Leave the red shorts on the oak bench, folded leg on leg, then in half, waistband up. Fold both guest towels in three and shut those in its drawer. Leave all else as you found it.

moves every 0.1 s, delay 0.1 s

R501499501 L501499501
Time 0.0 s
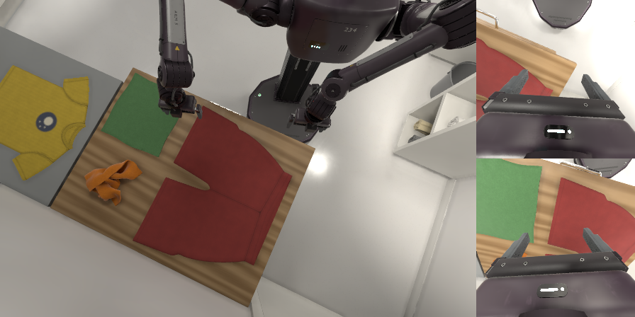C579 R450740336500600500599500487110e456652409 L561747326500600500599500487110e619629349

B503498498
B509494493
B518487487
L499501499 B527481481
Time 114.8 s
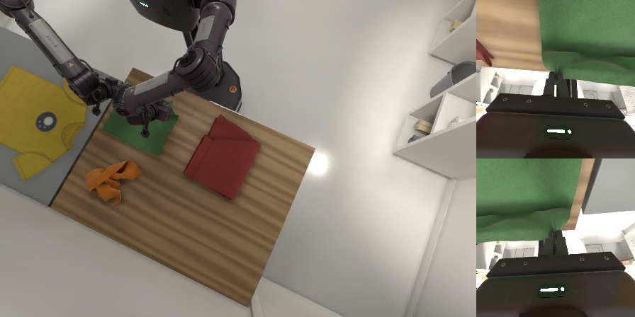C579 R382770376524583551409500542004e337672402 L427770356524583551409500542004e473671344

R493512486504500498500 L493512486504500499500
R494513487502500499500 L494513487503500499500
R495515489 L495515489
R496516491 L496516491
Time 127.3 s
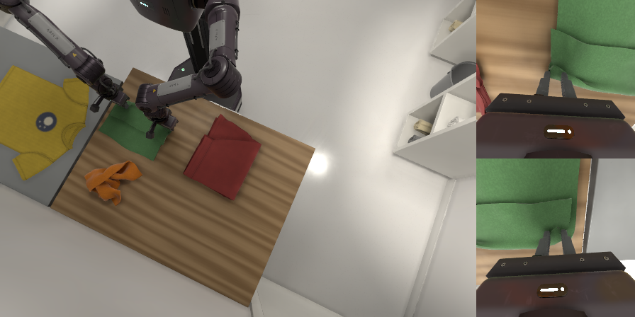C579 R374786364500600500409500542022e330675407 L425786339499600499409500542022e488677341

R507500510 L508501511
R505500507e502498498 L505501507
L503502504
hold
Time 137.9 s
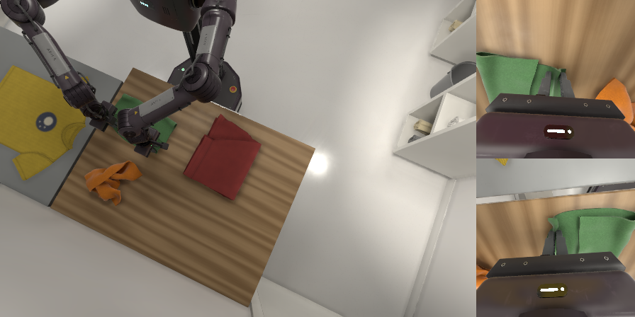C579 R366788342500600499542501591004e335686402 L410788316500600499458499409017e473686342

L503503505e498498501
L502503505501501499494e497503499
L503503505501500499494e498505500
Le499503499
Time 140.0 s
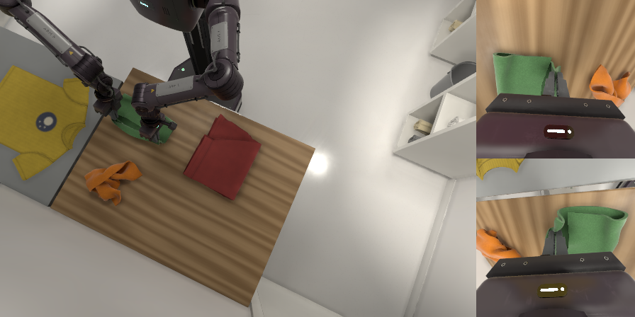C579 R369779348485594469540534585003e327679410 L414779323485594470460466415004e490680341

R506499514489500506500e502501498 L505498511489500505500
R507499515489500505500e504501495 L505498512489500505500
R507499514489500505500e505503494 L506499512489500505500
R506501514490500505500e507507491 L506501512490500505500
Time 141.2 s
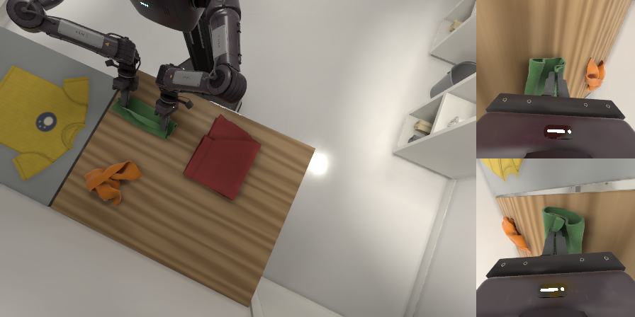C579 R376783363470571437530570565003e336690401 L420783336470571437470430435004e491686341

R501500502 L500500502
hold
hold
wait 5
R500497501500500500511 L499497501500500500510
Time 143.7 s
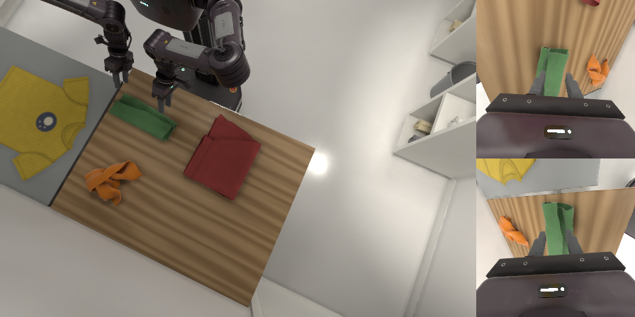C579 R382759375479587455537550579040e338655409 L426759350479587455463450421040e495665345

R501497500
hold
hold
hold
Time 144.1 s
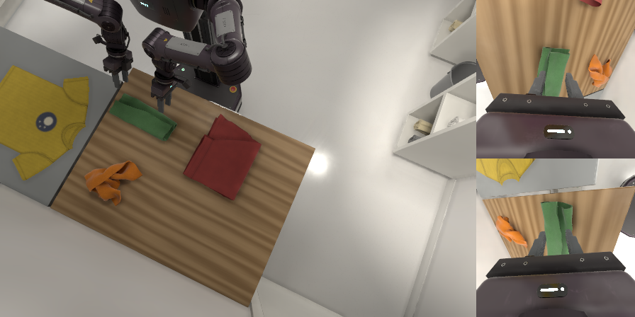C579 R382758375479587456537549579040e337655410 L426759350479587456463451421040e495664345

B493502499
B482506498
B469511497
B458514496
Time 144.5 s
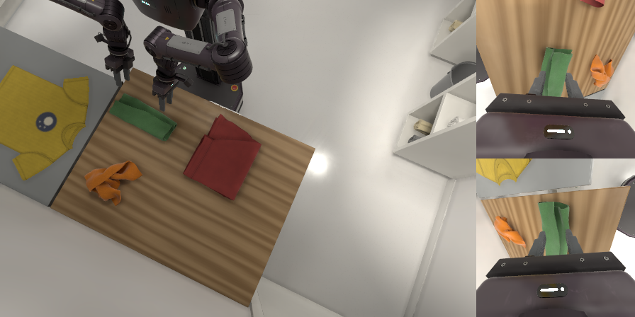C579 R385759380479588456538548579040e342654416 L430759355479588456462452421040e499664351

B449517495
B445519494
B443520494
B443520494
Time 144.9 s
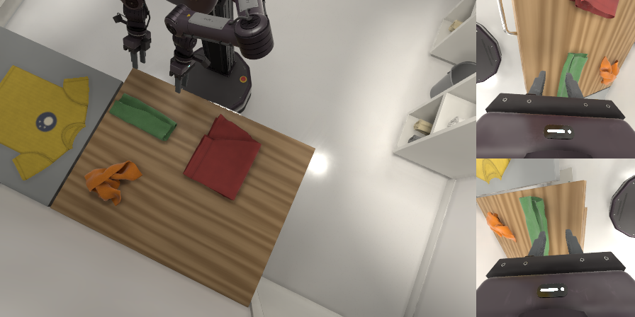C579 R403758401478587456539549578040e359654436 L446758375478587456461451422040e514664368

B447518494
B454516495
B463513496
B475509497
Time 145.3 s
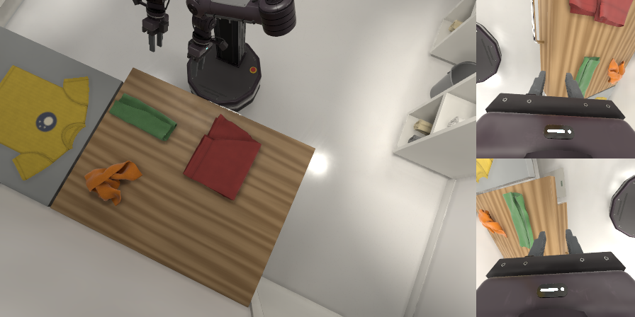C579 R416758417478587457540549578040e370655451 L459758390478587457460451422040e525664381

B488504498
hold
hold
hold
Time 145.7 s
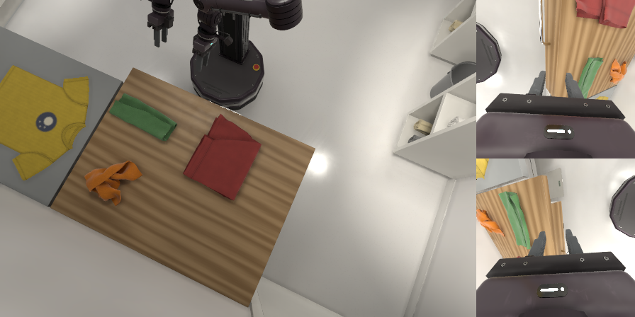C579 R418758420477587457540549578040e375655457 L461759393478587457460451422040e530664386

hold
hold
hold
hold
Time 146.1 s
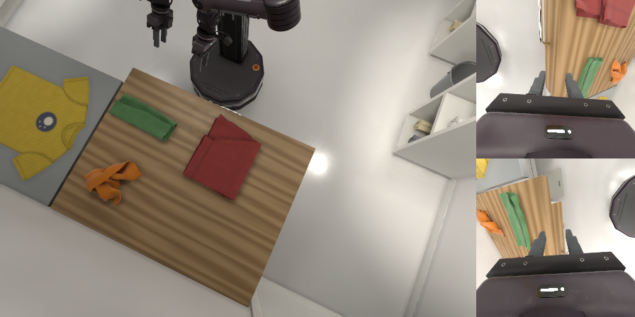C579 R418758420477587457540549578040e375655456 L462758393477587457460451423040e530664385

hold
hold
L501500501
L507504502499500501500
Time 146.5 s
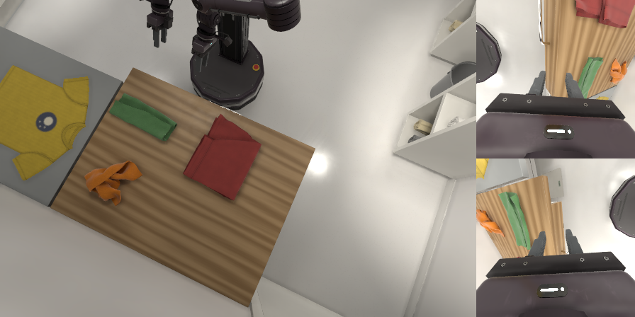C579 R418758420478587457540549578040e375655457 L461759393478587457460451422040e530664385

L514510502497499501497
L521517501495498502500
L525523500495498503500
L526525498495498503500
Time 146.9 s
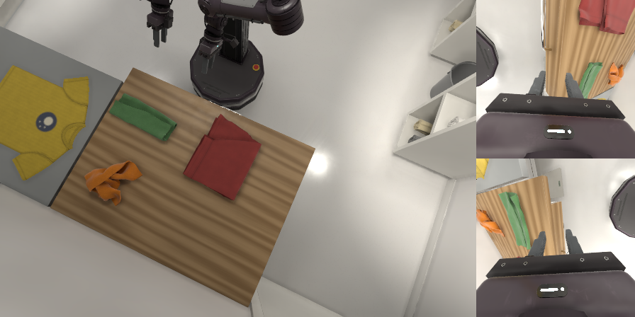C579 R418758420478587457540549578040e375655457 L470766393476584451463446425040e534670384

L524525497494499503500e526527499
L520525496494499503497e535530504
L518525495495499502500e541524510
L514519496496500501500e531508509
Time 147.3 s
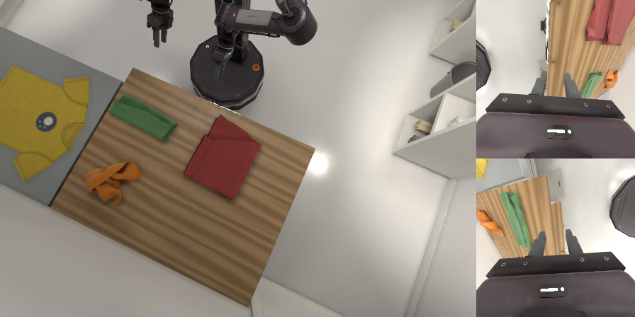C579 R418758420478587457540549578040e375655457 L479778390474579444467438429034e548681385

L507512498497500501500e516500507
L502510500498501502500e525506510
L501510500498501502500e538520517
L502508499498500502500e538528521
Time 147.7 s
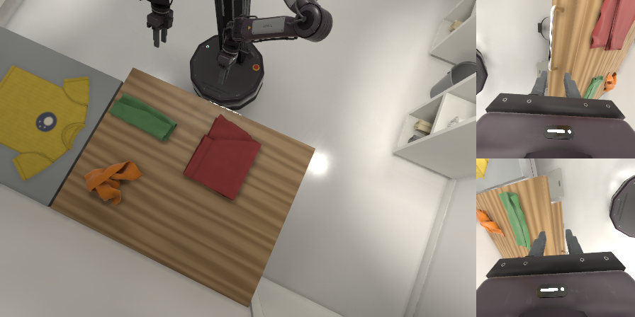C579 R418758420478587457540549578040e375655456 L481783389472576442468435431034e560686391

L506509495498500502500e529529518
L508514490496500502500e515526513
L507518489495500502500e501523504
L505521487494501502497e494520499
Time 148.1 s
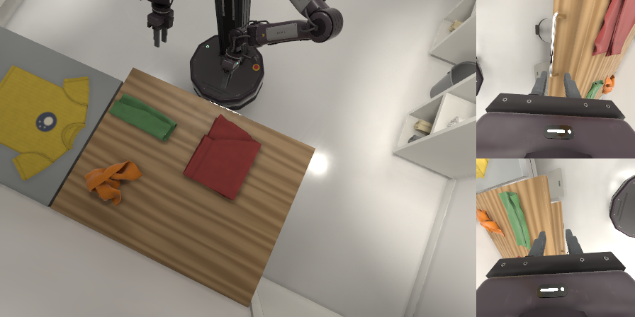C579 R419758420477587457540549578040e375655457 L485790386472573438470432433034e568698396

L503525484494501503500e491522498
L503527483494500503500e494524501
L501524484495500503500e496523504
L500520487496500502500e500519506
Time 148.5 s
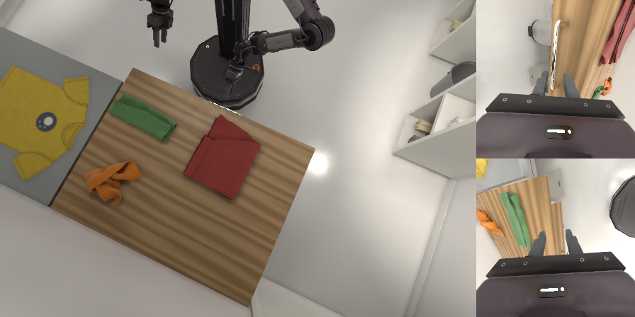C579 R418758420477587457540549578040e375655457 L487801378469567432472426439031e565708397

L500514490497500501500e500515506
L500508495498500501500e501509504
L499503499
hold
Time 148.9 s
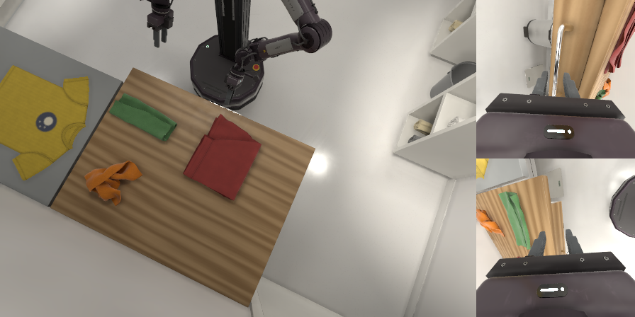C579 R418758420477587457540549578040e375655456 L487806375468564431473423442031e565712398

hold
hold
L497504495e501503502
L495509489e501507504
L494511488e500509504
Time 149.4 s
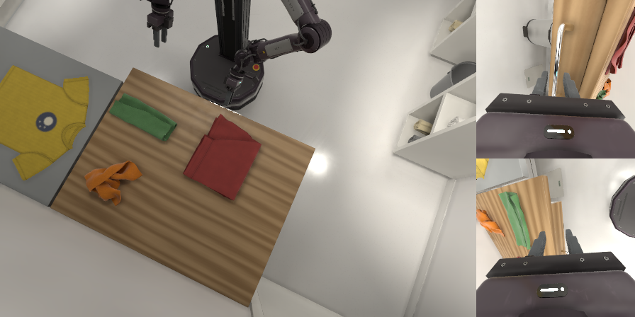C579 R418758420477587457540549578040e375655457 L486808373468564430473423442031e565713399

L494510489e499509503
L495508492e497507501
L496506494
L497504496
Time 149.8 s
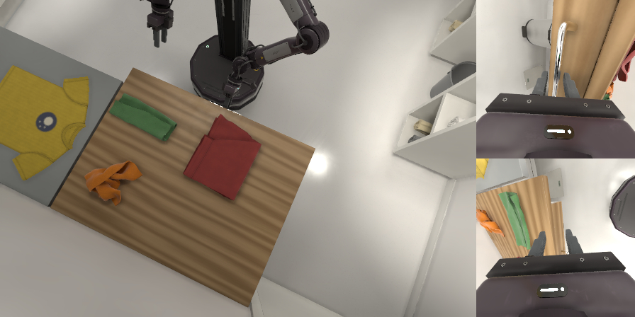C579 R418758420477587457540549578040e375655457 L483812368468564430473423442031e565717400

L499502499
L499500500
hold
L500499501
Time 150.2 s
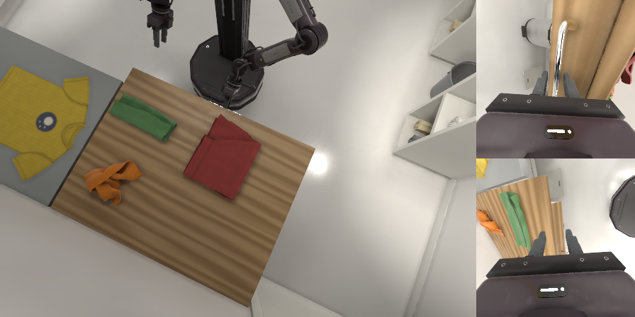C579 R418758420477587457540549578040e375655457 L483813367468564431473423442031e564717400

L500499501500500500469
hold
hold
hold
hold
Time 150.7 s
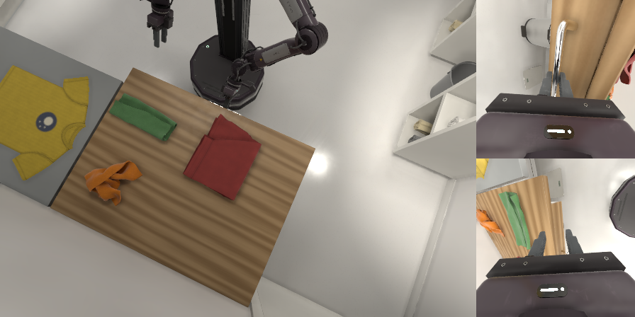C579 R418758420477587457540549578040e375655457 L483813366467564430473423442012e564717400

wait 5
L502501505
L503501508
L505501511
L506501514
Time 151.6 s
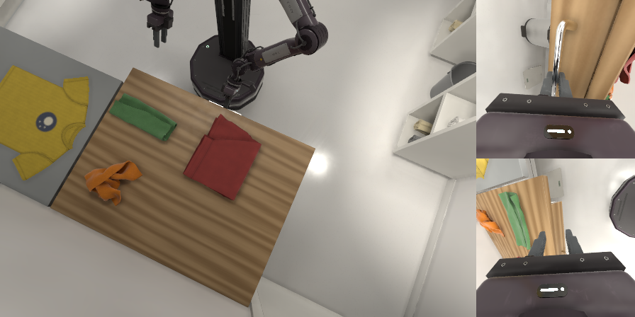C579 R418758420477587457540549578040e375655457 L483813367467564430473423442012e564717400

L507501517
L509501521
L511501524e506507509
L512501526e508508511
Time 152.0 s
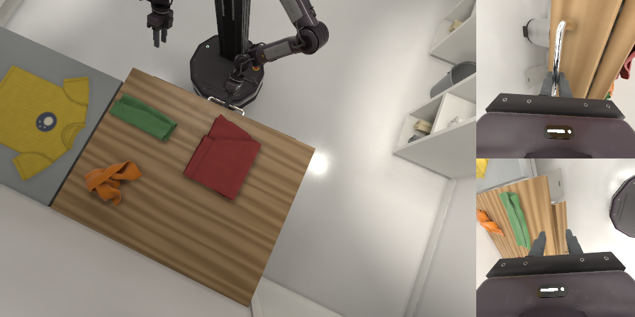C579 R418758420477587457540549578040e375655457 L486813373467564430473423442012e565718401

L512501528e508508511
L513501529e508508512
L513501529
L513501529
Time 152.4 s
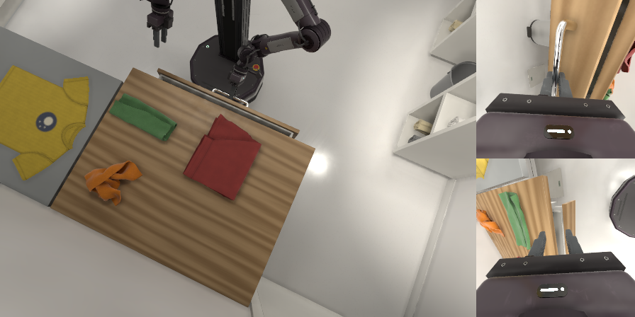C579 R418758420477587457540549578040e375655457 L491813383467564430473423442012e568722406

L513502529e506509513
L512502529e510509518
L512502528e510508518
L511501524e508506515
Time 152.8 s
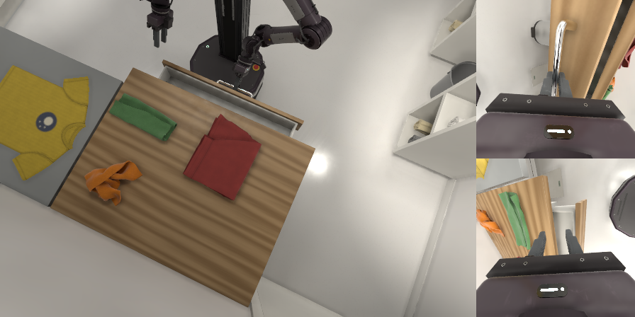C579 R418758420477587457540549578040e375655457 L496813394467563430473423442012e571726412

L506501515e505503509
L502501507
hold
hold
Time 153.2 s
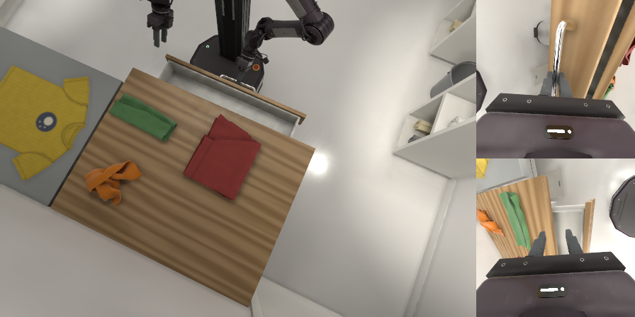C579 R418758420477587457540549578040e375655456 L499813400467564430473423442012e574728416

L503501508
L506501514e504503507
L509501522e506505513
L511502526e508505517
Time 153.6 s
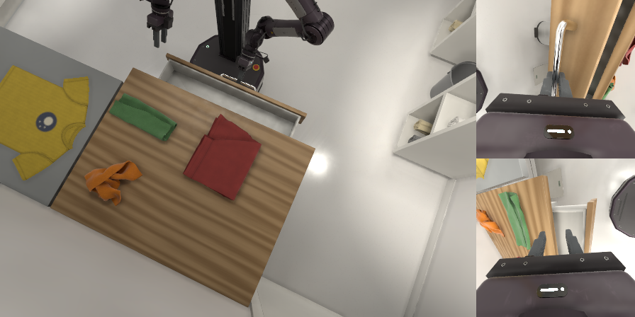C579 R418758420477587457540549578040e375655457 L500813403467564430473423442012e575729419

L512502529e509505520
L513502530e510504521
L512502529e509503520
L511502526e508502518
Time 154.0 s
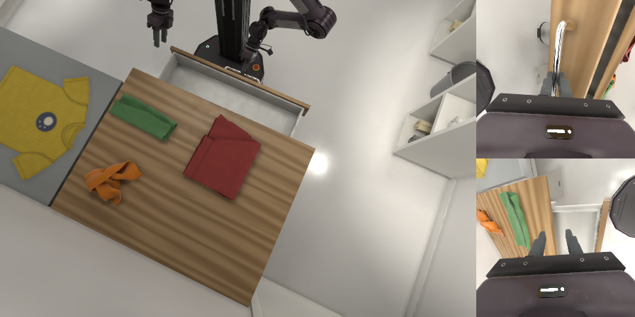C579 R418758420477587457540549578040e375655457 L504813413467563430474423442012e578731426

L509502522e507501516
L507502518e506499514
L505502514e505499511
L504502510e503499507
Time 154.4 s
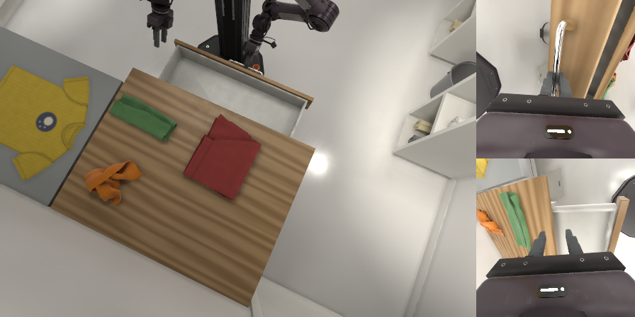C579 R418758420477587457540549578040e375655457 L509813422467563430474423442012e581731435

L502502507e502500503
hold
hold
hold
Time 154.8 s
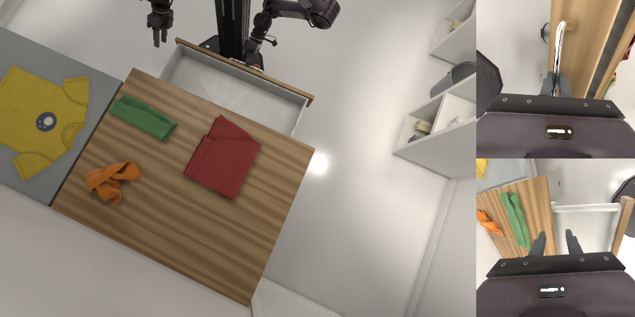C579 R418758420477587457540549578040e375655457 L509813423467563430474423442012e582731435

L500502503501501499520
L500501503e502498503
L501499505e504497506
L503495509e505496507
L504490511500500500500e506494509
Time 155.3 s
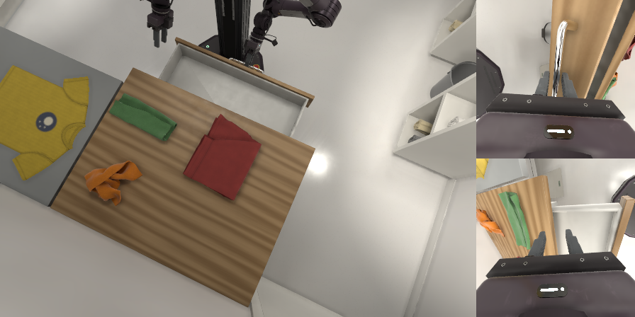C579 R418758420477587457540549578040e375655457 L510812424467564431473423442031e583731437

L505489512e506494510
L503493508e504496506
hold
hold
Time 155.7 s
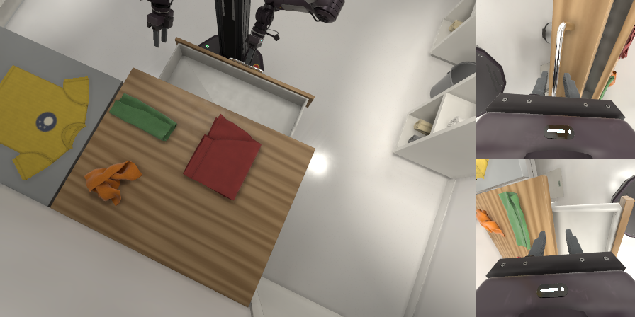C579 R418758420477587457540549578040e375655457 L511809428467564431473423442032e585728440

hold
R499500501500499500500 L506493499501501498500e506489499
R499499502500498500500 L513486496502501497500e514476496
R498499502501497500500 L520480493504502495500e517463489
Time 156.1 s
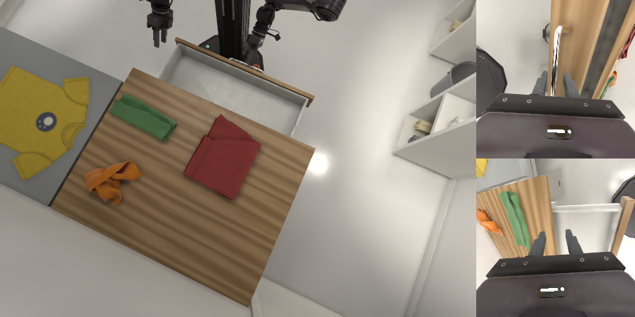C579 R418758420478587457539549578040e375655457 L513807427468566432471425441032e586726440

R498500500501495500500 L525475490505504494497e515451480
R497500499502495501500 L527474487505504493500
R495500499502495501503 L528475483506504493500
R495500498502494502500 L526476477506504494500
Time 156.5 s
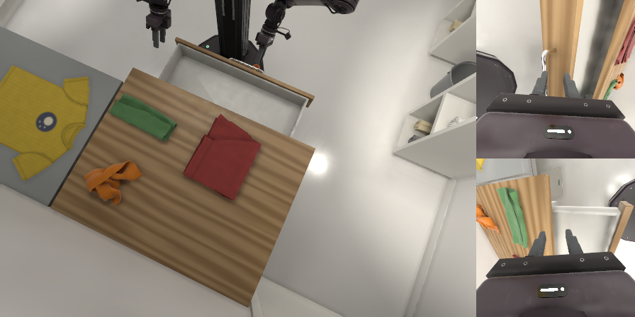C579 R417758419480588458533547582040e371655460 L526795420472575440459434437029e593699428

R494501497502493502500 L521478473505504494500
R494501497502493503500 L508484473501505494500
R493501497502494503500 L492488475496506496500
R493501497502493503500 L479492474490506498500
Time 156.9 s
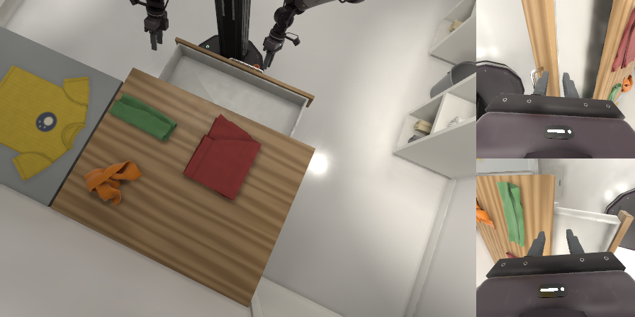C579 R414759417481589459522545587043e369656462 L529788408474578443450439439029e589678421

R493501497502493503500 L470493472485507499500
R493501496502493503500 L465493472484508499500
R492501494503492503500 L464493474487508498503
R491501493503491503503 L464492478492507495500
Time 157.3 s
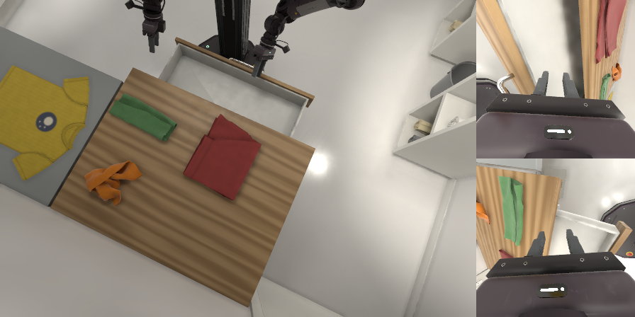C579 R411760415481590460509542590043e367656465 L515785395468565431442429459029e591693424

R490501492503491503500 L464491482497507493506
R489502491503491503500 L464488486500507492500
R489502491503491503500 L465487488502507492509
R491501492502492503500 L470487492503506493500
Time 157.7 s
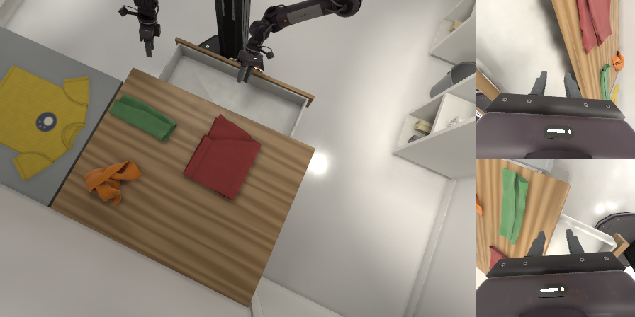C579 R407761411482591462496538592045e365657467 L501782389468567433432435467038e591699424

R493501492502493502500 L476489495503505494500
R493501494502494502500e501498501 L478490496503504494503
R493500494501495502500 L479491497502504495500
R495500495501495502500 L483493498502504496500
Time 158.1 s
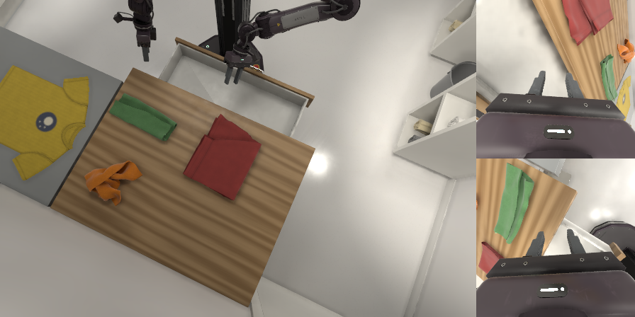C579 R403761407483591463484534593046e364657468 L489776385471573438423444470041e589703421

R495500496502496501500 L486495499502503496500
R495501496502496501500 L487496498502503496500
R495501496501496501500e497506500 L487496499503504496500
R496501496501496501503e496507500 L489497498503503496503
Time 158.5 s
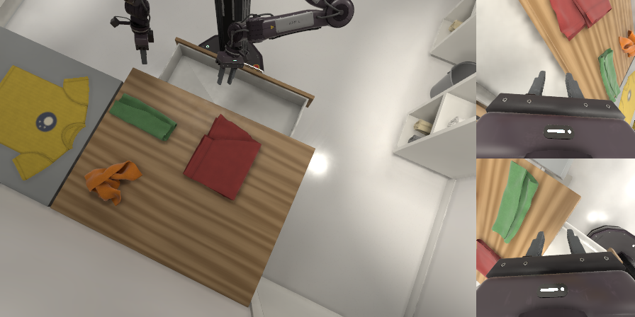C579 R401762404483592465478532592046e364658468 L482774383472576442419449472041e583714418

R496500497501497501500 L491498498502502496500e473538491
R497499497500497501500 L491499499502502496500e473532489
R497500497500497501500 L492498498501502497500e475524489
R497500497501497501500 L492498499501502497500e476518487
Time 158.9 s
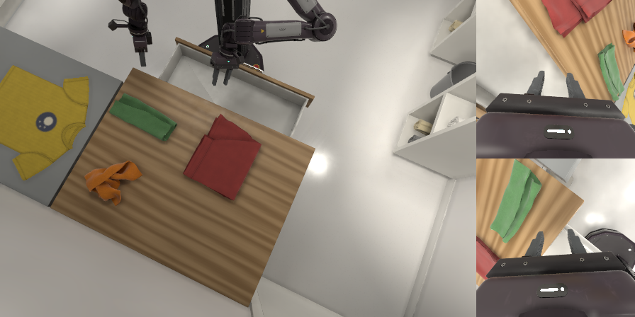C579 R400762402484592465473530591049e363659468 L478772382473579444416453474044e573727415

R498500497501497501500 L491498499501503497500e476512485
R497500497500498501500e499504499 L486497500502504498500e478493474
R497500498501498501500e497506499 L488497500502503498500e482473463
R496500496501496501500e497507499 L491497495501502496500e482463461
